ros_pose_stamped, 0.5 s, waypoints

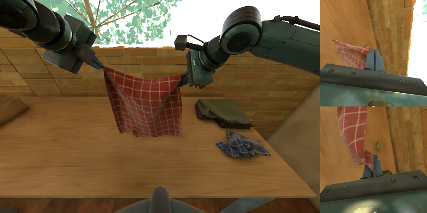R 484 -75 357, 56 37 -74, 79 0 61, 2. L 477 205 422, 78 -2 -62, 55 -45 71, 2. Base. Head 0 36. Camera 117 0 515, 81 0 -59, 0 -100 0
right_pose: {position: {x: 0.4840, y: -0.0746, z: 0.3565}, orientation: {x: 0.615, y: 0.701, z: 0.349, w: 0.096}}
right_gripper: {position: 0.0020}
left_pose: {position: {x: 0.4773, y: 0.2050, z: 0.4225}, orientation: {x: 0.769, y: 0.469, z: 0.365, w: 0.237}}
left_gripper: {position: 0.0017}
base: {forward: 0.0000, left: 0.0000, turn_left: 0.000}
head: {pan: 0.000, tilt: 0.629}

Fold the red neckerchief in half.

right_pose: {position: {x: 0.4824, y: -0.0652, z: 0.3839}, orientation: {x: 0.619, y: 0.696, z: 0.338, w: 0.138}}
right_gripper: {position: 0.0051}
left_pose: {position: {x: 0.4744, y: 0.2247, z: 0.4075}, orientation: {x: 0.743, y: 0.519, z: 0.346, w: 0.244}}
left_gripper: {position: 0.0000}
base: {forward: -0.0001, left: 0.0008, turn_left: 0.000}
head: {pan: -0.004, tilt: 0.640}
